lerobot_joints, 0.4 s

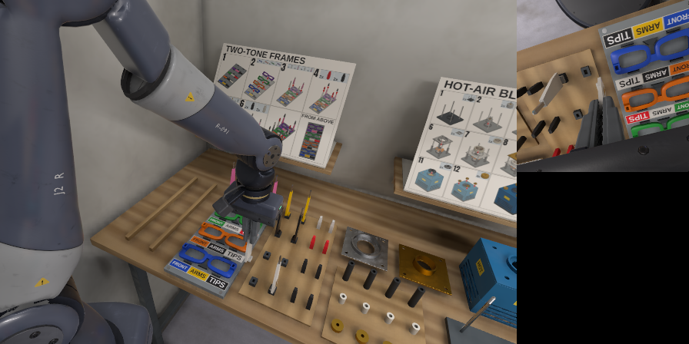R joints 58 25 105 0 49 -24, 251 -311 122, 0 -1 -100, 56 83 0, 4. Torso joints 494. Camera -154 -221 568, 81 -19 -55, -18 -98 8
{"j1.pos": 58.4, "j2.pos": 25.0, "j3.pos": 105.3, "j4.pos": -0.1, "j5.pos": 49.4, "j6.pos": -24.3, "grip.pos": 4, "t1.pos": 494.1}

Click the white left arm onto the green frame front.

{"j1.pos": 44.9, "j2.pos": 29.4, "j3.pos": 96.6, "j4.pos": 0.0, "j5.pos": 53.6, "j6.pos": -11.0, "grip.pos": 0, "t1.pos": 494.0}
